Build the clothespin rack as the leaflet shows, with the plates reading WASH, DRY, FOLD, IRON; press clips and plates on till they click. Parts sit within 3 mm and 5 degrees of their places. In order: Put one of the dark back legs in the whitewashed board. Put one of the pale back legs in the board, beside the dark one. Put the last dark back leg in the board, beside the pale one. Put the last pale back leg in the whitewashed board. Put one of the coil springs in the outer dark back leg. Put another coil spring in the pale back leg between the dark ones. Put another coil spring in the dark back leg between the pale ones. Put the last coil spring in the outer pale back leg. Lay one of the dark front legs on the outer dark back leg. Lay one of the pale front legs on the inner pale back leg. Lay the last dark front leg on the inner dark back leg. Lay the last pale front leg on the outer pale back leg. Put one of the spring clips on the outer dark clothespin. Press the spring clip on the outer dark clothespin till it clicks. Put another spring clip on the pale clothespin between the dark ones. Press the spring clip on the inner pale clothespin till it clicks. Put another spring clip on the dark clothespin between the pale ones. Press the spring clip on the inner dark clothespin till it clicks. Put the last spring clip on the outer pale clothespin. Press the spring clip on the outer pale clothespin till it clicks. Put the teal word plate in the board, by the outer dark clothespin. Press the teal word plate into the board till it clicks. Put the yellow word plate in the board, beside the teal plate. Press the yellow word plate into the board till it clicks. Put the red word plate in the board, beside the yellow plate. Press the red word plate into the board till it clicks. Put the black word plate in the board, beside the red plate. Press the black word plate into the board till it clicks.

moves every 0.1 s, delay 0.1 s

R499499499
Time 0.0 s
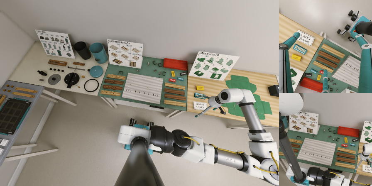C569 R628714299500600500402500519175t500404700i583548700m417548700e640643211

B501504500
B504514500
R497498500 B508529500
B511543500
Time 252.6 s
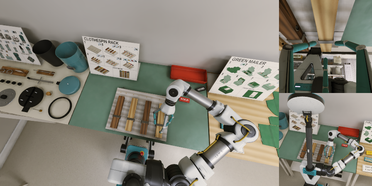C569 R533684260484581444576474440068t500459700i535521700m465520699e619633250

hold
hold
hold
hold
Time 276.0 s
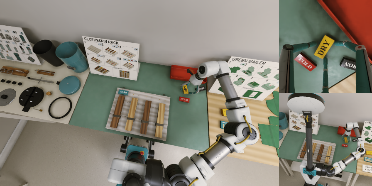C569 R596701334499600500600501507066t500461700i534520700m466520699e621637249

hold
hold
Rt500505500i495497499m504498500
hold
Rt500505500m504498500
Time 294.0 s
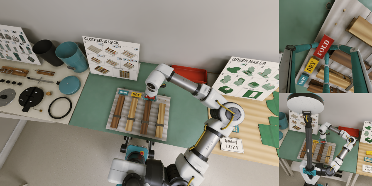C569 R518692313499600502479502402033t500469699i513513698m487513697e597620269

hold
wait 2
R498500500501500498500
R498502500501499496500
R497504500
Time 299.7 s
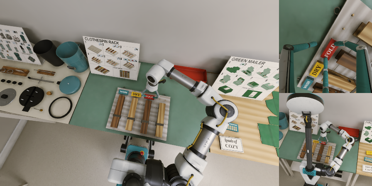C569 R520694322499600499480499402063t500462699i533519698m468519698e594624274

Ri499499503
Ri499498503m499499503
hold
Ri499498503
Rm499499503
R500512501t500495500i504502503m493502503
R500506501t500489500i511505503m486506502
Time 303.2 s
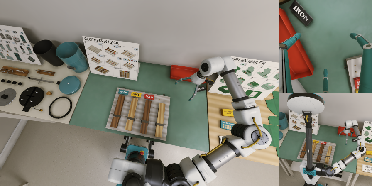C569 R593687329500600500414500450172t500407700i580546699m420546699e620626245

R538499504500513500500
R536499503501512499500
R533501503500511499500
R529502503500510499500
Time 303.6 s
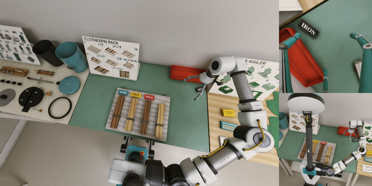C569 R606686330500600500407500463172t500407700i580546699m420546699e621626243

R523505502500508499500
R514508501
R507509500501503500500
hold
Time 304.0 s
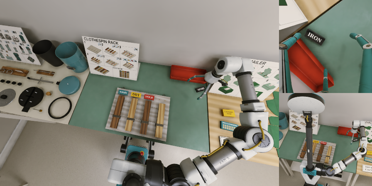C569 R615688331500600500404500472172t500407700i580546699m420546699e622628243

R500502499500501500500
hold
hold
hold
R499511500
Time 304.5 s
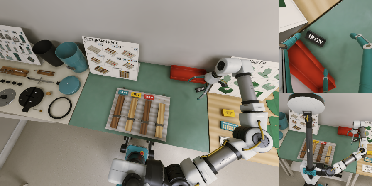C569 R615689331500600500404500473172t500407700i580546699m420546699e622628242

R499521500501501500500
R499528500
R499525500
R499516499
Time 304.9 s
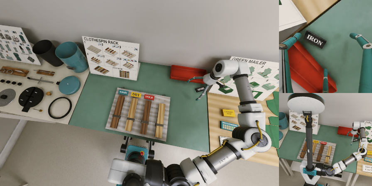C569 R615695331500600500404500474172t500407700i580546699m420546699e623630242

R498508499
R495502498
R491499497
R487498496
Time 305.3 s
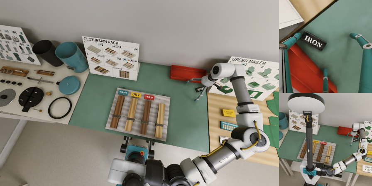C569 R615699332500600500403500474172t500407700i580546699m420546699e623632242

R486498495
R486498495e499497501
R486498495
R486498496
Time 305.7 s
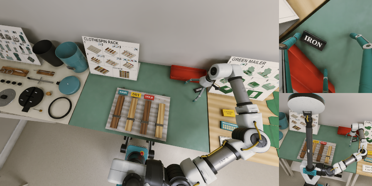C569 R611699330500600500403500474172t500407700i580546699m420546699e624632241

R486499496
hold
R494497498
R497491499
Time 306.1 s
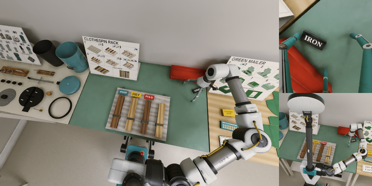C569 R608700330500600500403500474172t500407700i580546699m420546699e624631241

R498484499
R499477499
R499472499
R499473499
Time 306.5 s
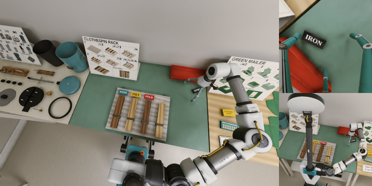C569 R607696330500600501403500474172t500407700i580546699m420546699e623630241

R499478499
R499486499
R499492499
hold
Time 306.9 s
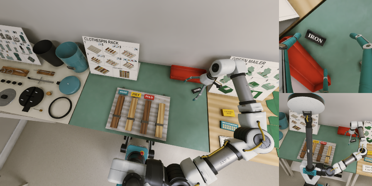C569 R607689330500600501403500474172t500407700i580546699m420546699e622628242

hold
hold
R499496499t500505500i495497500m505497500
R499494499t500511500i490494500m510494500
R499493499500499499500t500511500i489494500m510494500
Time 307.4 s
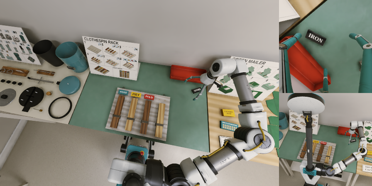C569 R607688330500600500403500474164t500411700i576544699m424544700e622627242

R500493500500498499500t500511500i490494500m510494500
R501494500500497500500t500511500i490494500m510494500
R502495501500496500500t500511500i489494500m510494500
R502496501500495500500t500511500i489494500m510494500
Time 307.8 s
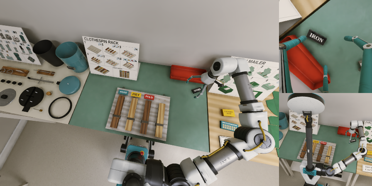C569 R608686330500600500404500472132t500427700i562536699m438536700e622626242

R503497501500495500500t500511500i489494500m510494500
R503498501500494500500t500511500i489494500m510494500
R503498501500494500500t500511500i489494500m510494500
R503498501500494500500t500511500i490494500m510494500
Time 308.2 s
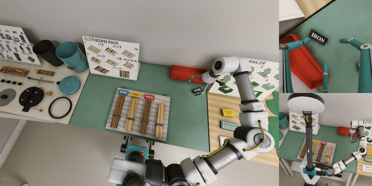C569 R609686331500600500406500466102t500441700i548528699m450529700e622626242

R504498502500494499500t500512500i490494500m510494500
R504498502500493499500t500512500i491495500m510494500
R504498501500493500500t500505500i496497500m504498500
R504498501500492500500t500505500i497498500m504498500
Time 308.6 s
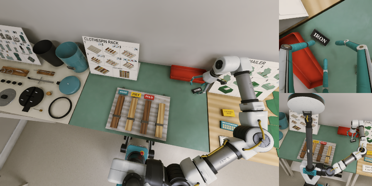C569 R611686332500600500409500458071t500457700i535521699m463521700e621627243

R505498501500492500500t500505499i494496499m507496499
R505498502500492500500t500517496i479488495m521488495
R505499502500492500500t500504499i496498499m505497499
R505499502500492500500t500496501i507504501m494504501
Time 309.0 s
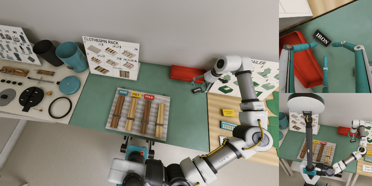C569 R612686332500600500413500451043t500469697i522513697m477513697e621627244

R505499502500492499500i513507503m488507503
R505498502500492499500t500496501
R504499502500492500500
R504499501500493500500
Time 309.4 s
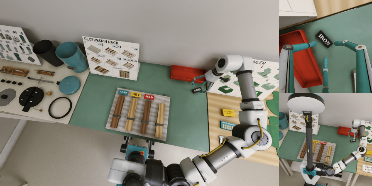C569 R615686333501600500417500444065t500461699i534519699m466520699e621627244

R504499501500493500500
R503499501501493500500
R503499501501493500500
R504500501500494500500
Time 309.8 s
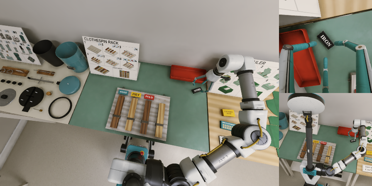C569 R616686334500600500422500437065t500461699i534519699m466520699e620627245

R504501501500494499500
R503501501500495499500
R502501501500495500500
R502502501500496500500
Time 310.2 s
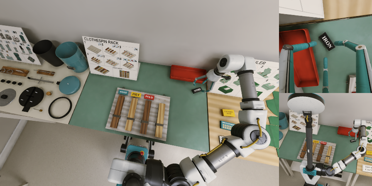C569 R618687334501600500427500432065t500461699i534519699m466520699e620628245

R501504501500497500500
R500505500
R500505499
R499504499
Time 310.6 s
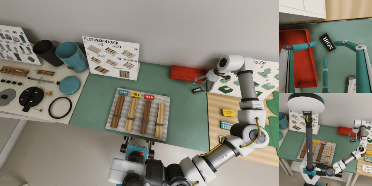C569 R618688335500600500429500430065t500461699i534519699m466520699e620628246

R499504499
hold
hold
hold
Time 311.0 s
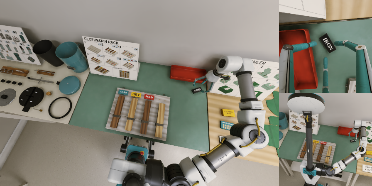C569 R618690335500600500429500430065t500461699i534519699m466520699e621629246

hold
R498512498500497500500
R498525497500495500500
R499533497
R499530498501497500500e504512499
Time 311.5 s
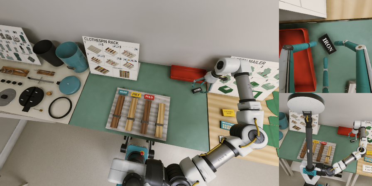C569 R618695335500600500431500428066t500461699i534519699m466520699e621631245

R499519499
hold
hold
hold
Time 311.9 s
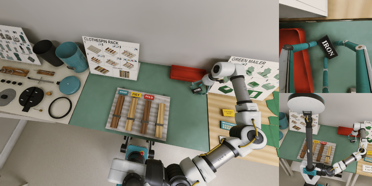C569 R618701335500600501432501426066t500461699i534519699m466520699e622633244

hold
Rt500503500i498499500m502499500
Rt500505500i496498500m504497500
Rt500505500i496498500
Rt500505500i496498500m504497500
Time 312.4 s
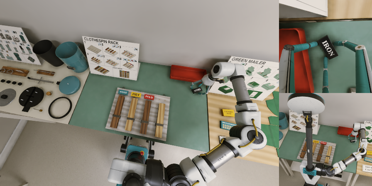C569 R618701335500600501432501426059t500465699i532518699m469518700e622633244

Rt500505500i496498500m505498500
Rt500505500i496498500m505498500
Rt500505500i496498500m505498500
Rt500505500i499500500m504497500
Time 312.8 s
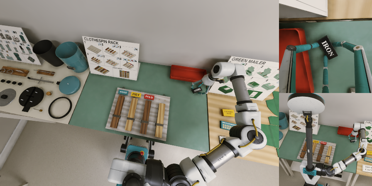C569 R618701335500600501432501426049t500471699i528516700m474515700e622633244

Rt500499500m505497500
Rt500498500m505498500
Ri500499500m505498500
Rm506498500
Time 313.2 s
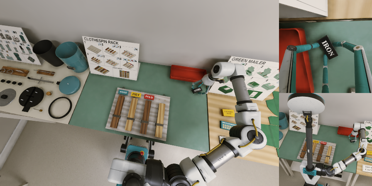C569 R618701335500600501432501426046t500471700i529517700m477512700e622633244

Rt500504499i495497499m505498498
Rt500508498i489494497m509496496
Rt500512497i483492496m514493495
Ri484492496
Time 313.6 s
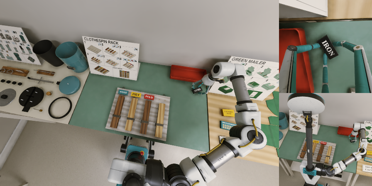C569 R618701335500600501432501426039t500475698i529516699m481508698e622633244

Rt500507498i483491496
Ri484490496m509501498
Rt500504499m509504498
Ri484489496
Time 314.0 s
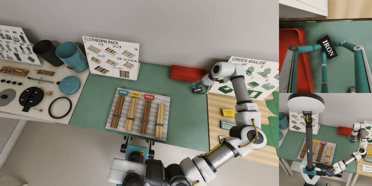C569 R618701335500600501432501426033t500480697i528517699m485503697e622633244

Rm510505499
hold
hold
R499482499
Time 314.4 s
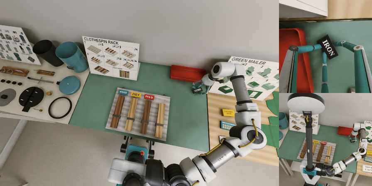C569 R618701335500600501432501426034t500480697i529516700m485505698e622633244

R496466498500498500500
R486455494500487500500i483488496m510505498
R473456489500474500500
R462468486500462500500t500504499i482491495m508498497
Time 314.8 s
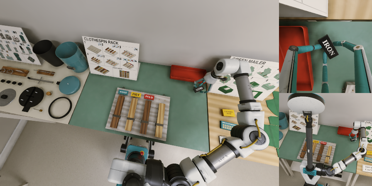C569 R616692334500600501437501422034t500480697i531515700m486506698e622630244

R456481484500456499500
R453491483500453499500
R452496482500453499500e501498498
R452497482499452500500
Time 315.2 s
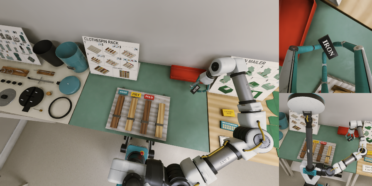C569 R601686329501600501487501401033t500480697i529517700m485503697e622628242

R452498482499452500500i485489496m510501498
R452498482499452500500
R452499482500452500500
R452499482500452500500
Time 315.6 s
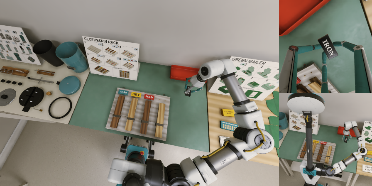C569 R588686324501600501534501406033t500480697i530516700m486503697e622627242

R452499483500452500500e496498506
R452499483500453499500e495499508
R452498483500453499500e494498509
R452498482500453499500t500505499m509502498e493500511
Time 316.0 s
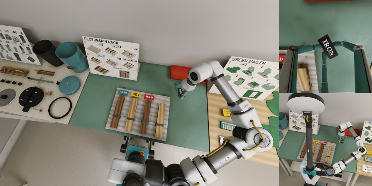C569 R573686319501600502577500437033t500480697i530516700m486503697e621626244

R452498482500452500500e492499512
R452499482499452499500
R453500483499452499500
R455502484500455499500
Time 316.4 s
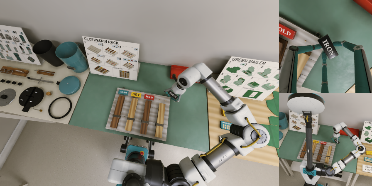C569 R557685313501600502599499485033t500480697i530516700m486504697e618625248

R459505485500459500500
R469513488500469500500
R479519492500480500500
R489517495500490500500
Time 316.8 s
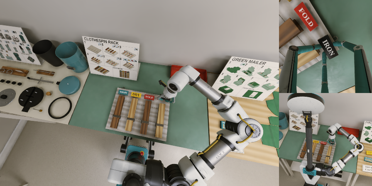C569 R545689309501600503595498531033t500480697i530516700m486504697e614627254

hold
hold
R499500499
Ri484489496m510502498
